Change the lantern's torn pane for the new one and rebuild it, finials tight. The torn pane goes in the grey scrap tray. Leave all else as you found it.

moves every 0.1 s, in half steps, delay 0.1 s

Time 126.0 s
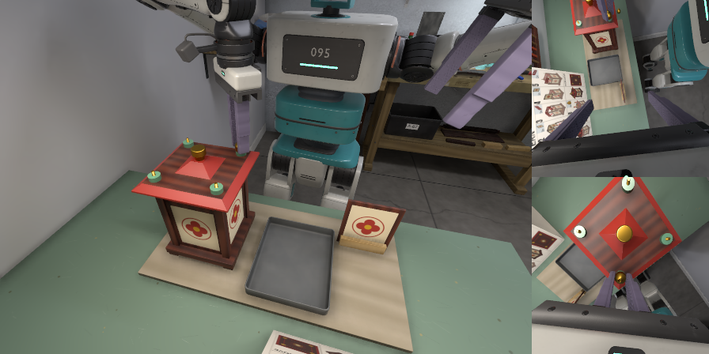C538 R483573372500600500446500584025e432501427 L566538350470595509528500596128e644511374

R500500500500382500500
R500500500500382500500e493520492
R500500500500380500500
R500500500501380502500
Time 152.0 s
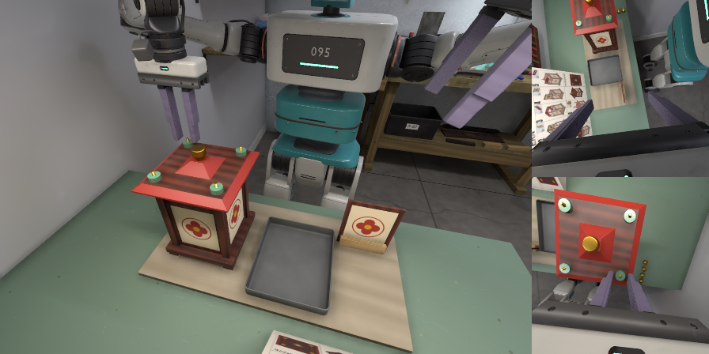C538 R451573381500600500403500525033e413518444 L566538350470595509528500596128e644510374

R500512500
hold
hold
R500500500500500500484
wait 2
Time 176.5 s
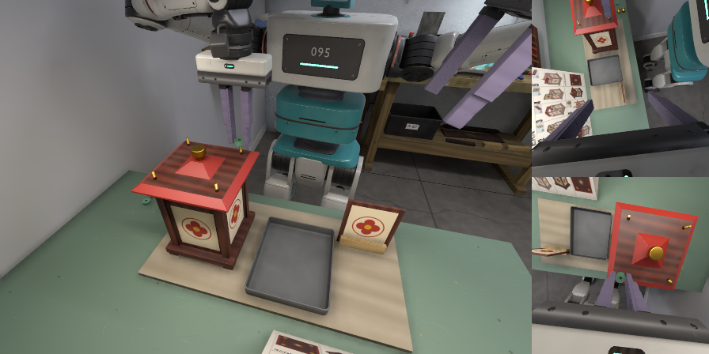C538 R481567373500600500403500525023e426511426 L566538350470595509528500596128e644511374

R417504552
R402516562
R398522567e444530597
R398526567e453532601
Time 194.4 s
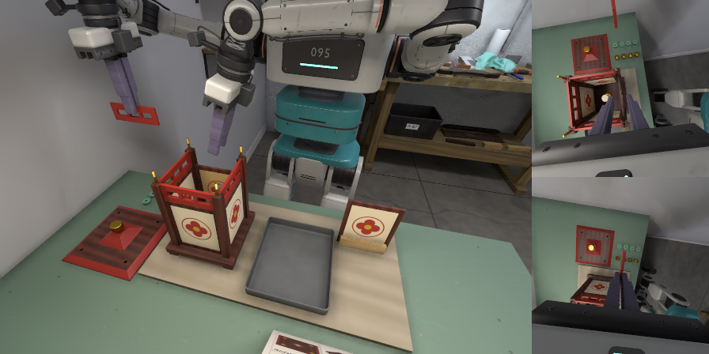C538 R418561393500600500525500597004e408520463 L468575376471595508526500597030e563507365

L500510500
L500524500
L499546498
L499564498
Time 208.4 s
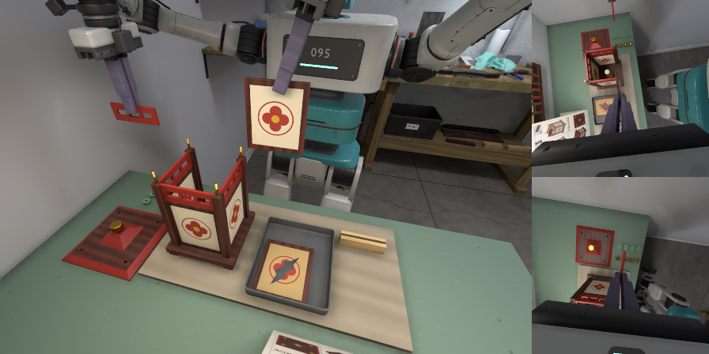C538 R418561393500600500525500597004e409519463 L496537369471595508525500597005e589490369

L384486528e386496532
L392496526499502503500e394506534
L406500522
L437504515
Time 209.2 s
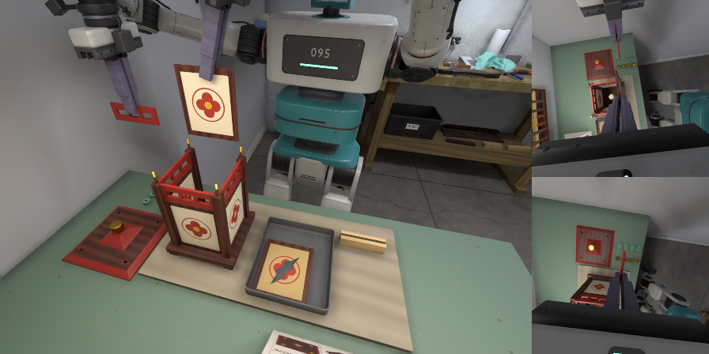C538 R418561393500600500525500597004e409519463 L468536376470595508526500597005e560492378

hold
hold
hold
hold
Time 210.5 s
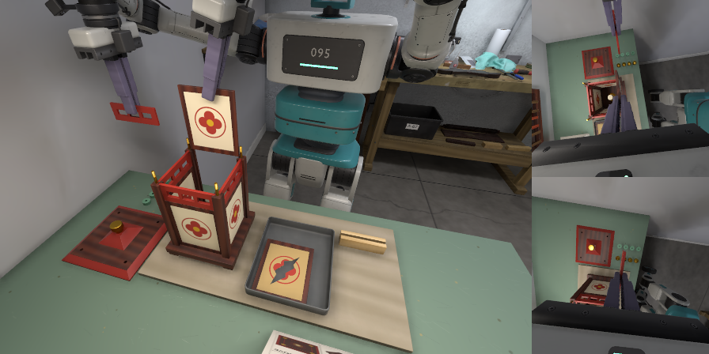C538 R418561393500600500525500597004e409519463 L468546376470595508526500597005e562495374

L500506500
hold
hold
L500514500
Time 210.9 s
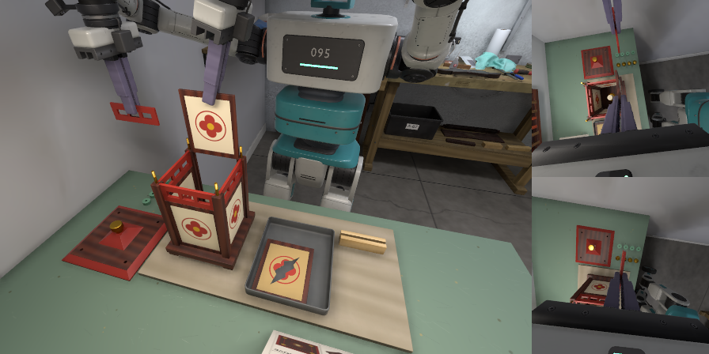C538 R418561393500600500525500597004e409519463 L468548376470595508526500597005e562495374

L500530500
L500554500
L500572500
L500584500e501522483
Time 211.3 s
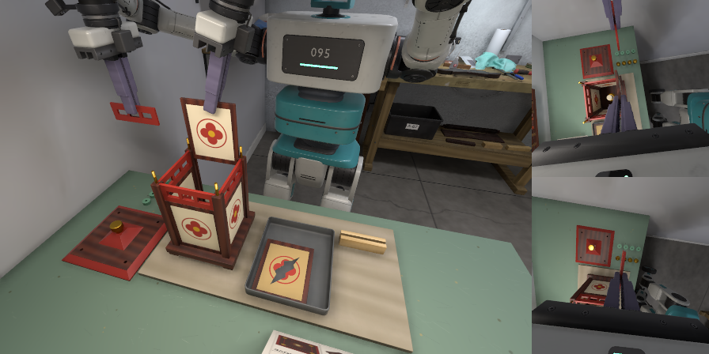C538 R418561393500600500525500597004e409519463 L468557376470595508526500597005e563499371

L500586500
L500584500
L500584500
L500584500
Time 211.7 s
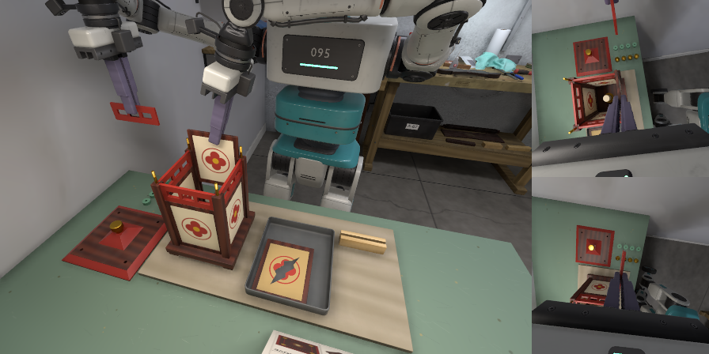C538 R418561393500600500525500597004e409519463 L468575376470595508526500597005e563505367

L500582500
L500568500
L500550500
L500532500
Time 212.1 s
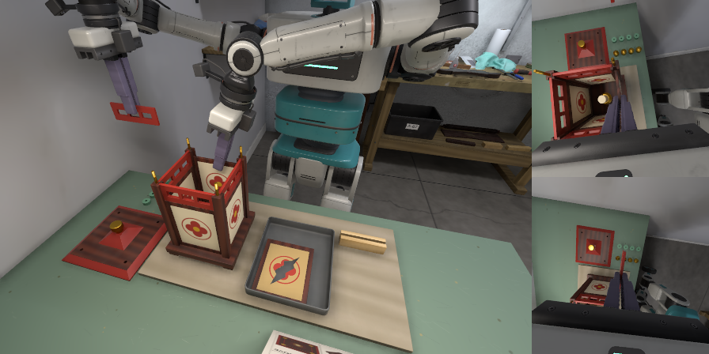C538 R418561393500600500525500597004e409519463 L468591376470595508526500597005e561511365

L500520500500500500523
L500510500
hold
hold
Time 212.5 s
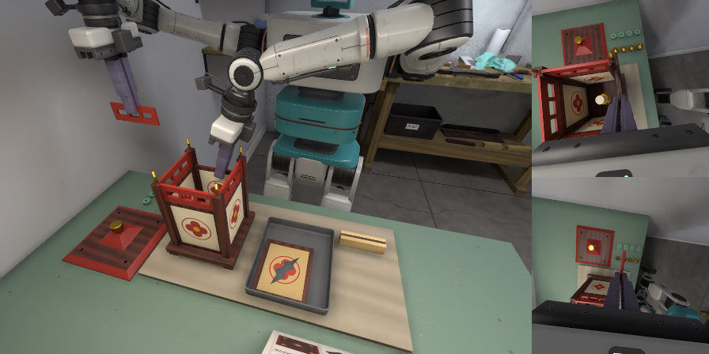C538 R418561393500600500525500597004e409519463 L468595376470595508526500597005e561512364

hold
hold
hold
hold
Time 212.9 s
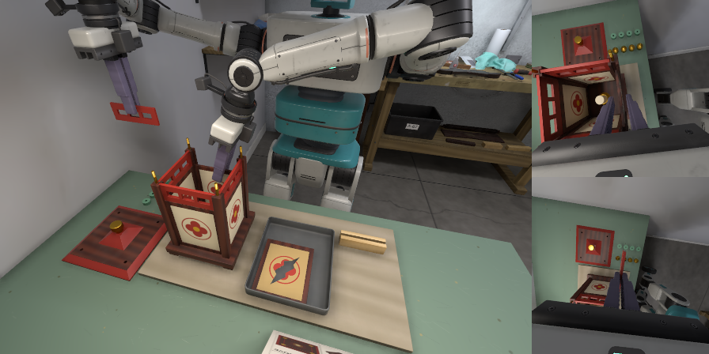C538 R418561393500600500525500597004e409519463 L468595376470595508526500597028e561512364

hold
L500488500
L500474500
L502458499
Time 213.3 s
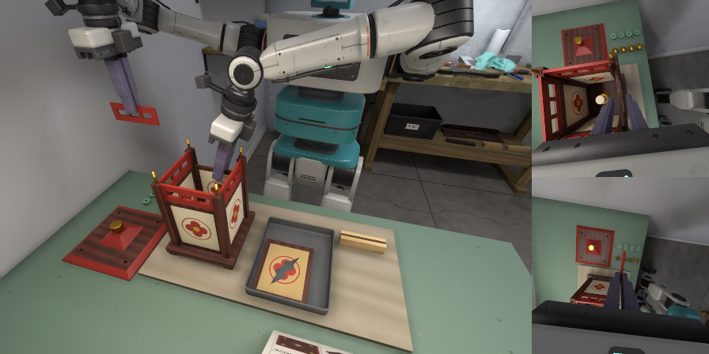C538 R418561393500600500525500597004e409519463 L468593376470595508526500597028e561512364

L504448500e510470508
L514436496
R502500499 L529426494
R511500496 L554420488
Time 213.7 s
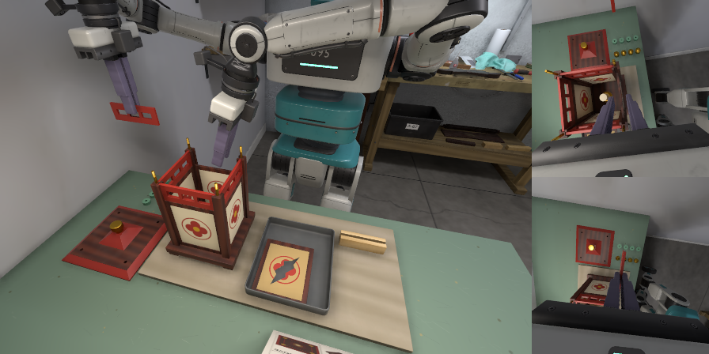C538 R418561393500600500525500597004e409519463 L470581375470595508526500597028e564506366

R527500491 L577420481
R552500482 L595430475
R576500475 L608444474
R595502468 L614456473e612484495
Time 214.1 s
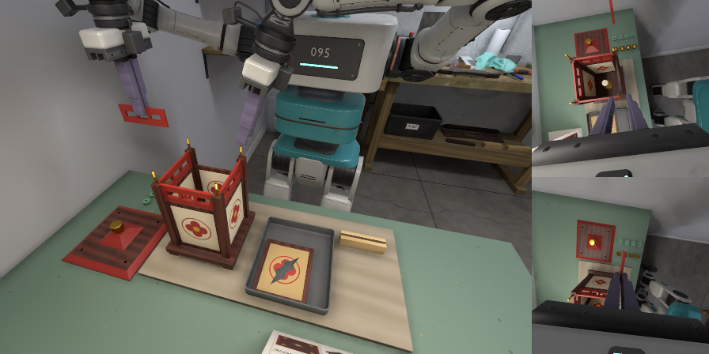C538 R429561389500600500525500597004e410517458 L491564370469595508526501597028e587497363

R608502463 L616462472e611492503
R612502461 L619464472e612502507
R610502462 L619464472e608510512
R599502466 L618464471e604514517
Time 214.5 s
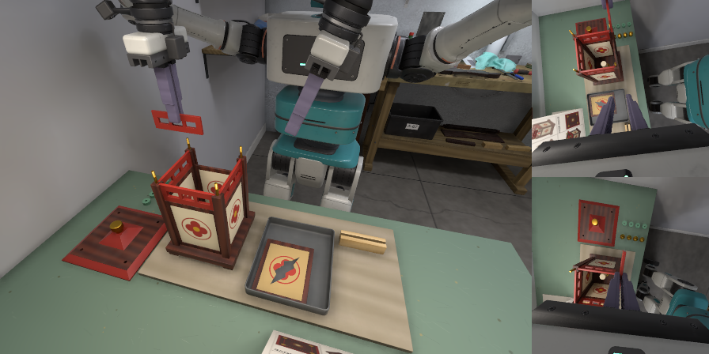C538 R452562381499600501525500597004e416511444 L516555364469595508526501597028e612497365

R584502473 L618464471e598518523
R559500481 L616464472e594522527
R533500489 L617464474e586526530
R515500493 L616464472e578530532
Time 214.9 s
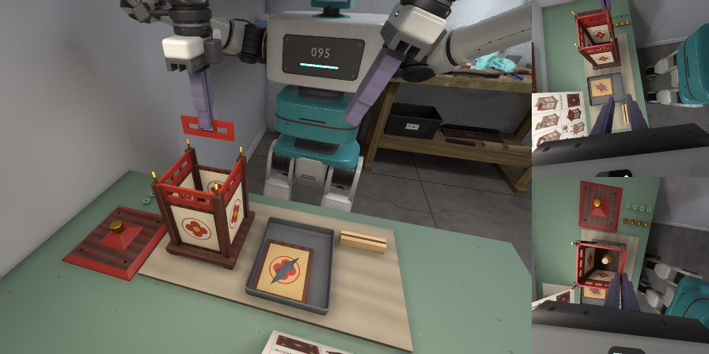C538 R466562377500600500525500597004e422508435 L541547358469595508526501597028e633502371

R505500497 L616464472e569530533
R502500499 L608468474e555526530
L593472476
L567480483501498497500
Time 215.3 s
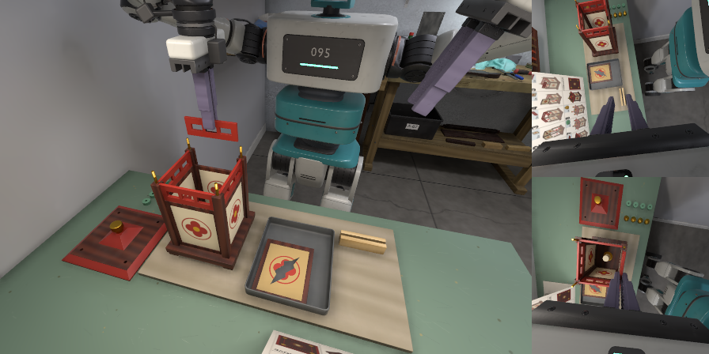C538 R467562376500600500525500597004e422508435 L564540353469595508526500597028e646509377

L540488490
L517496494
L505500497
hold
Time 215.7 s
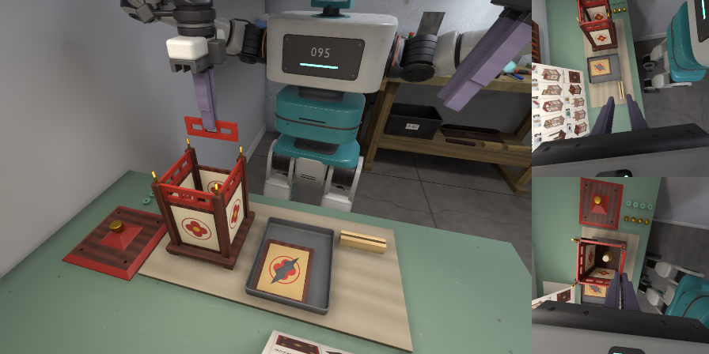C538 R467562376500600500525500597004e422508435 L570538351470595508525500597028e648510379

hold
R500510500
R499522503
R499536503 L500500500
R500544500
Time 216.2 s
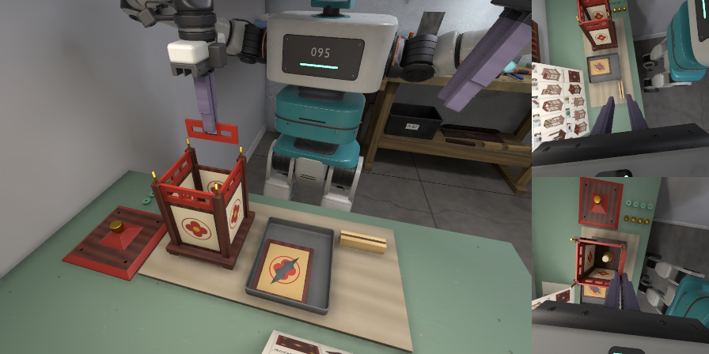C538 R467565377500600500525500597004e421510435 L570538351470595508525500597028e648510378

R500538500
R499524498
R500516500
R500512500
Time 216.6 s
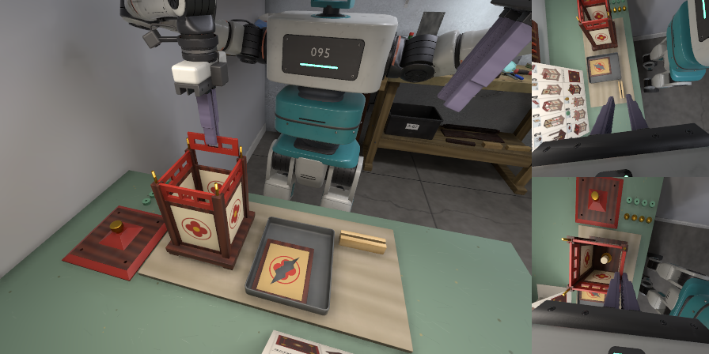C538 R467572376500600500525500597004e420513435 L570538351470595508525500597028e648510378

R500506500
R500502500
hold
hold
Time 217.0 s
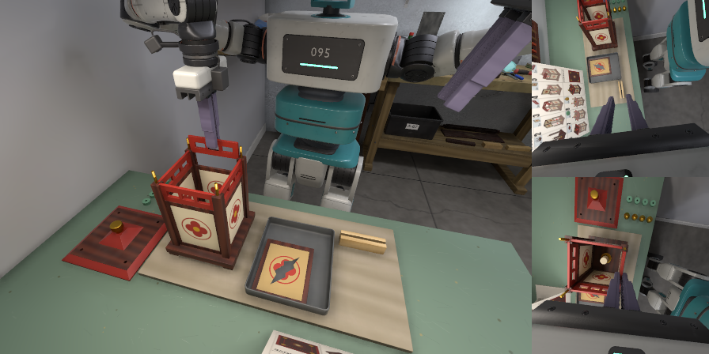C538 R467574377500600500525500597004e420513435 L570538351470595508525500597028e648510378

R500512500
R500528500
R500538500
R500540500
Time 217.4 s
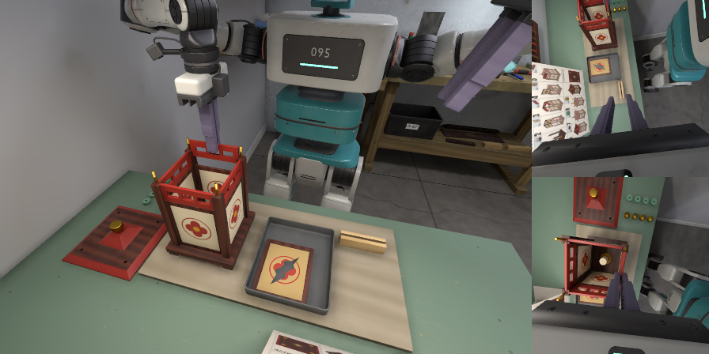C538 R467579377500600500525500597004e419515434 L570538351470595508525500597028e648510378

R500530500
R500520500500500500519
R500510500
hold
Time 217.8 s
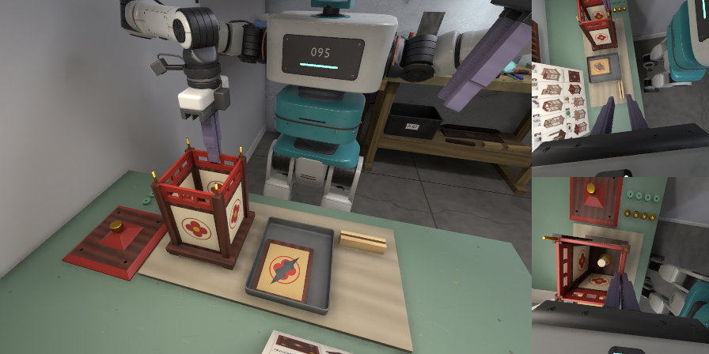C538 R467583376500600500525500597004e419517434 L570538351470595508525500597028e648510378

hold
hold
hold
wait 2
R500486500
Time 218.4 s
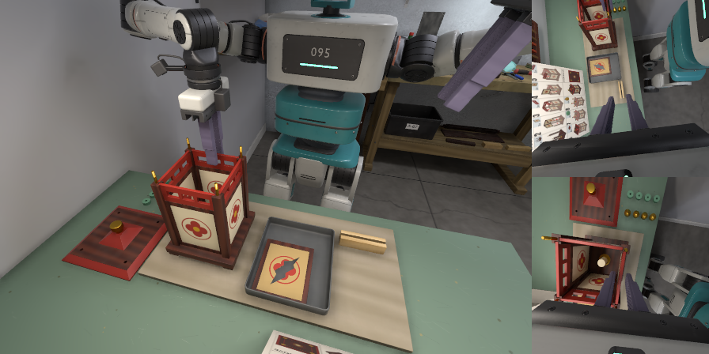C538 R467584377500600500525500597023e419517434 L570538351470595508525500597028e648510378

R500472500
R500458500
R496450498500498500526
R472446492500484500500
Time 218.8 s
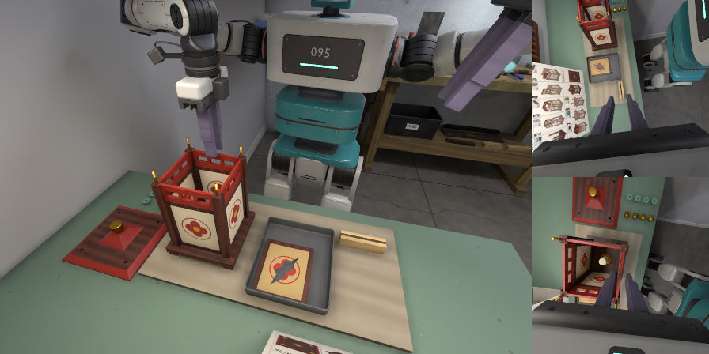C538 R466575376500600500525500597023e419514435 L570538351470595508525500597028e648510378

R442452486500468500500
R411470477500452500500e487502522
R389496471500442500500
R386528471500440500500
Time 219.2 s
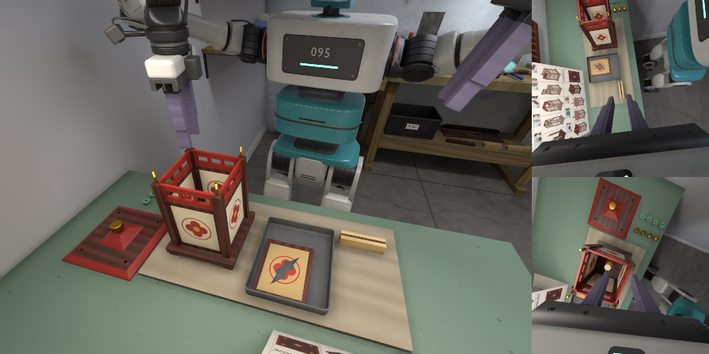C538 R449569372501600500492500600049e417515438 L570538351470595508525500597028e648510378

R395556473499440503500
R406578475499438503500
R417592478499436503500
R421600478498436501500
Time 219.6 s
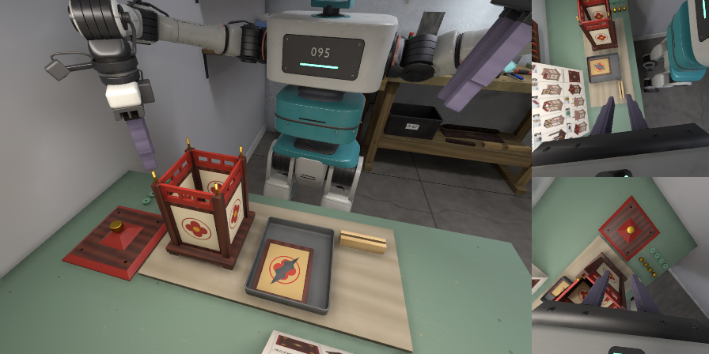C538 R428584366500600501448500585049e414524439 L570538351470595508525500597028e648510379

R422602479498436501500
R422600479498436501500
R424598478498438501500
R429592480498444501500
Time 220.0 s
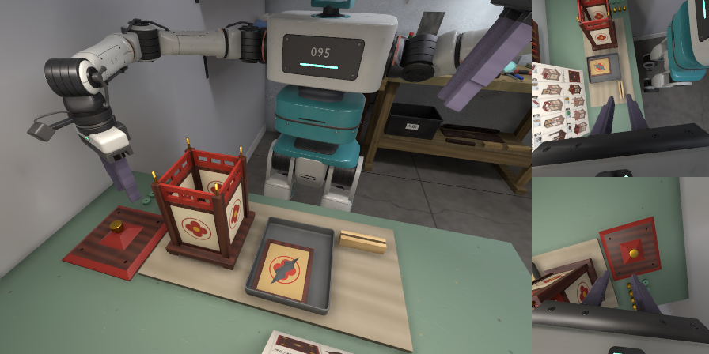C538 R411605362501600501415500552049e414534436 L570538351470595508525500597028e648510379

R438580482497450502500
R458556488498464504500
R477532493499480503500
R490516495498490501500
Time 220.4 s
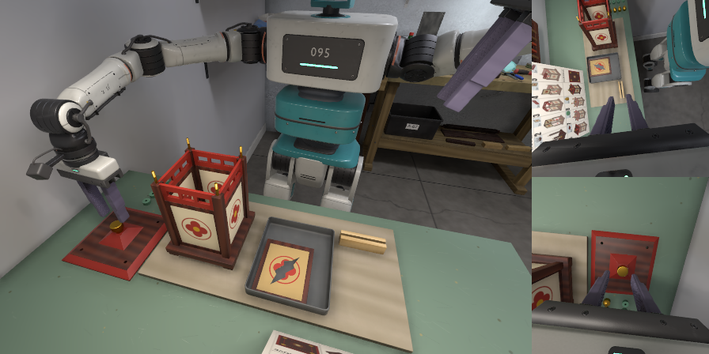C538 R401618360500600501404500528049e416540432 L570538351470595508525500597028e648510378

R493508497498496501500
R496504498
hold
hold
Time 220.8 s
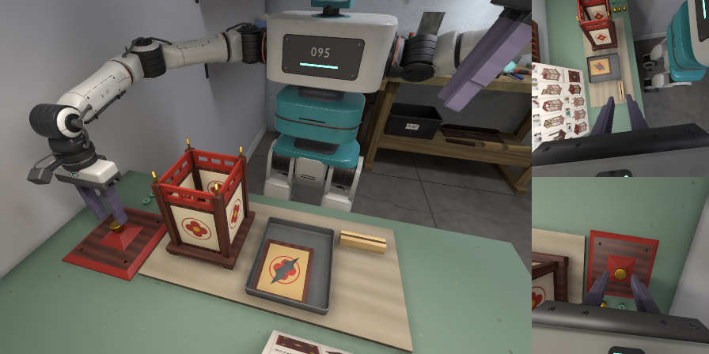C538 R400619359500600500403500526049e416541432 L570538351470595508525500597028e648510378

hold
hold
R500508500
R500518500500500500492
R500528500
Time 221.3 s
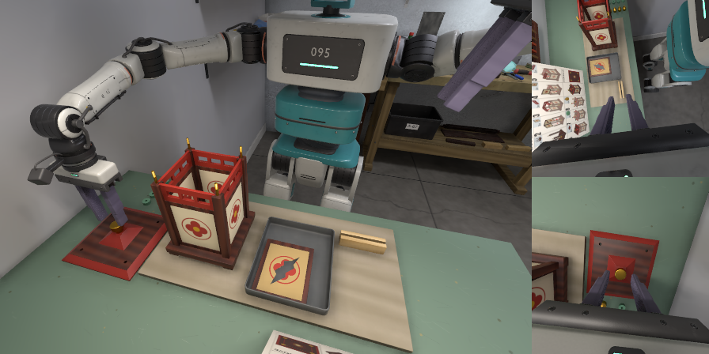C538 R400620359500600500403500526049e416542432 L570538351470595508525500597028e648510378

R500532500
R502528499
R502520499
R500510500
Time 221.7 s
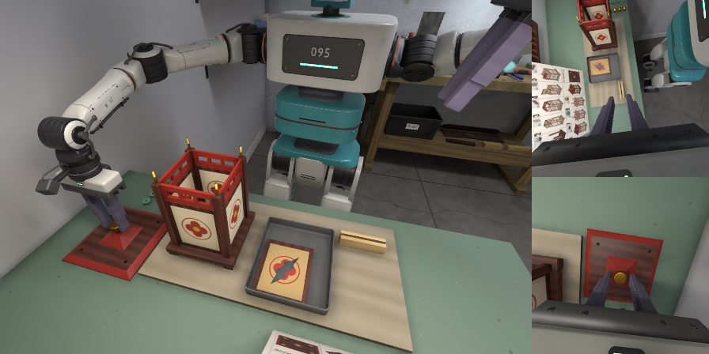C538 R400626359500600500403500526041e417545431 L570538351470595508525500597028e648510378

hold
hold
R500500500500500500477
hold
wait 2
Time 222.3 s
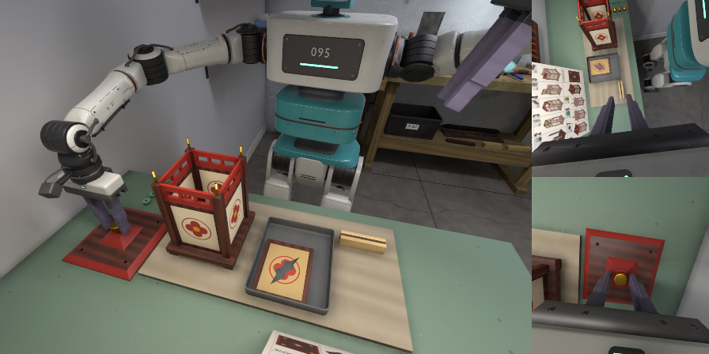C538 R400627359500600500403500526041e417545431 L570538351470595508525500597028e648510378

hold
hold
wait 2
R500488500
R500472500
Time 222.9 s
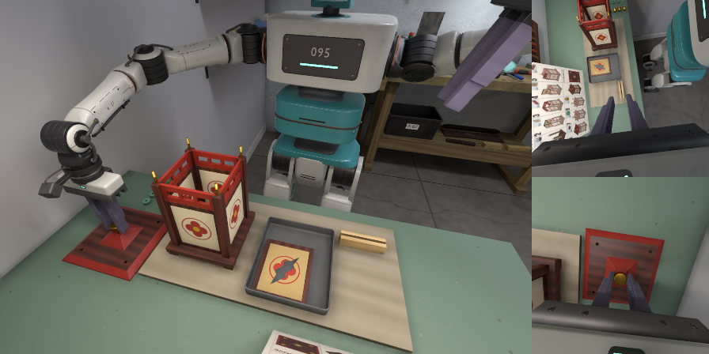C538 R400627359500600500403500526029e417545431 L570538351470595508525500597028e648510378

R502448499e495472503
R504430500e494464506
R512414500e495460510
R519402500e496456512
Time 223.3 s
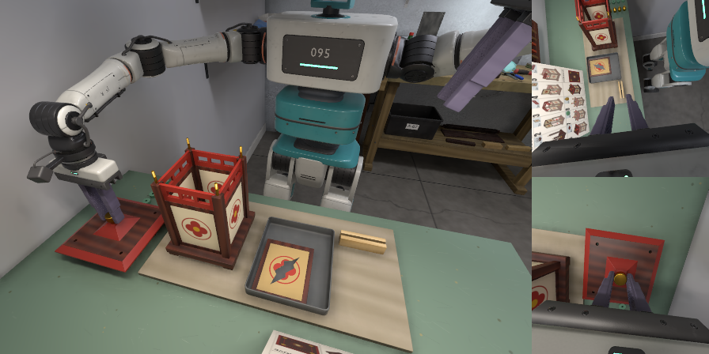C538 R402613359500600500403500526029e416538433 L570538351470595508525500597028e648510378

R523390500e500452507
R526380501e504448502
R528374500
R528374500
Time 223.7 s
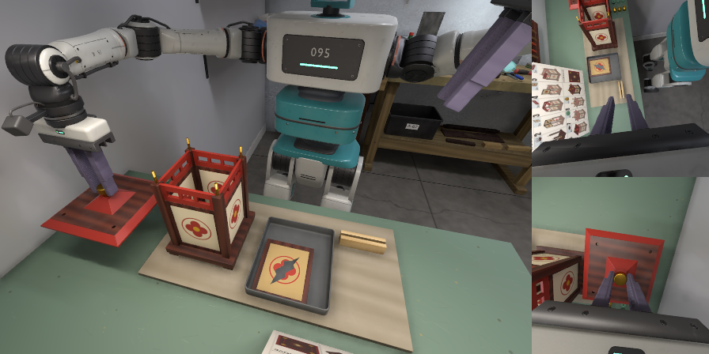C538 R407588359500600500403500526029e416527434 L570538351470595508525500597028e648510378

R526376501
R531380500
R549396501
R574420502
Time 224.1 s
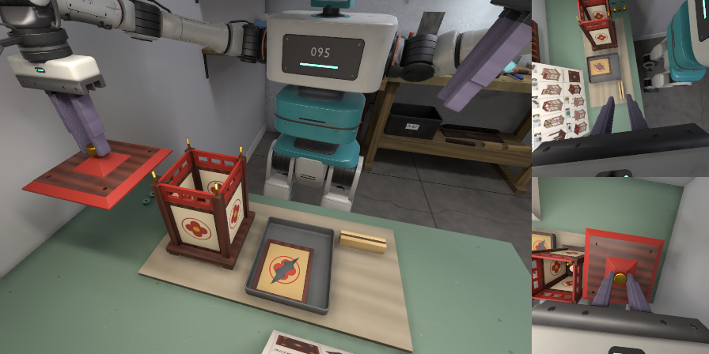C538 R415562359500600500403500526029e421516431 L570538351470595508525500597028e648510378

R597456502
R616486502
R626500503e512488493
R626502503e518486484
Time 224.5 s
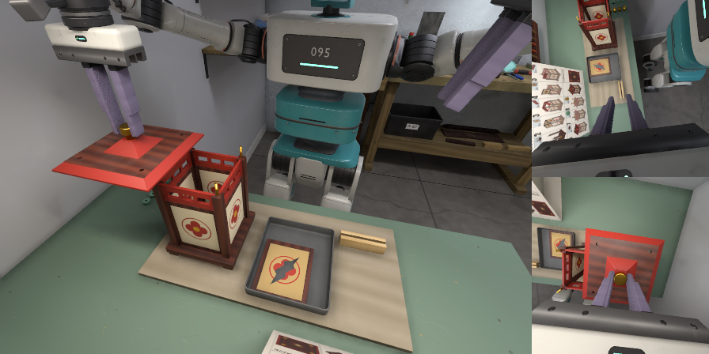C538 R435557360499600500403499526029e422513431 L570538351470595508525500597028e648510378

R616500502e523488477
R602500502e523490477
R571500501
R540500501
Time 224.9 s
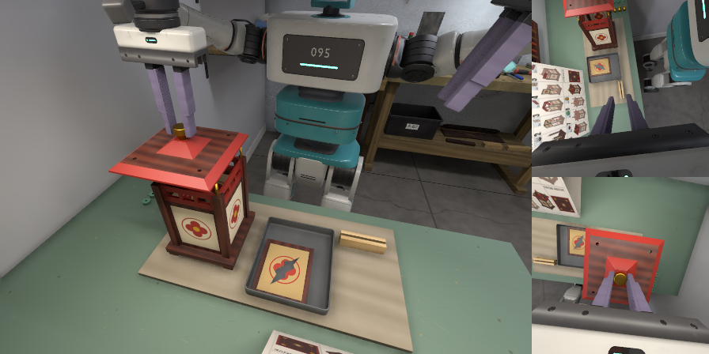C538 R458558360499600500403499526029e427510426 L570538351470595508525500597028e648510378

R519498500
R509500499
hold
hold
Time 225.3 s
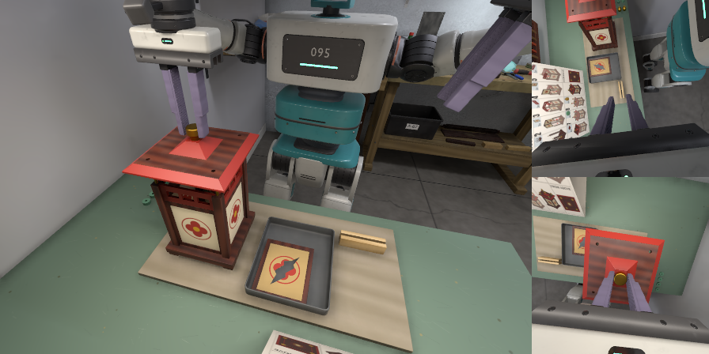C538 R462558360500600500403500526029e429510425 L570538351470595508525500597028e648510378

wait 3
R501500502
R501504502
R500508500498500501500
R500508500
